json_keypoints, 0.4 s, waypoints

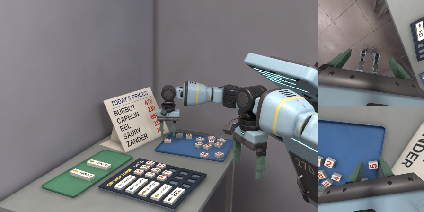R 376 -729 66, 1 1 -100, 93 -38 0, 46. L 428 62 249, 0 0 -100, 0 -100 0, 110. Base. Camera 1025 956 741, -32 -90 -28, -94 33 0
{"right": {"points": [375.1, -730.1, 185.7, 345.4, -716.4, 65.7, 406.5, -741.4, 65.8]}, "left": {"points": [427.7, 61.7, 369.0, 427.8, -3.4, 249.0, 427.7, 126.6, 249.0]}, "base": [0.0, 0.0, 0.000]}

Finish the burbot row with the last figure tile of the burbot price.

{"right": {"points": [364.6, -762.5, 171.8, 336.1, -746.8, 51.6, 393.8, -778.9, 51.9]}, "left": {"points": [427.8, 61.8, 369.0, 427.9, -3.2, 249.0, 427.8, 126.8, 248.9]}, "base": [0.5, -0.4, 0.000]}
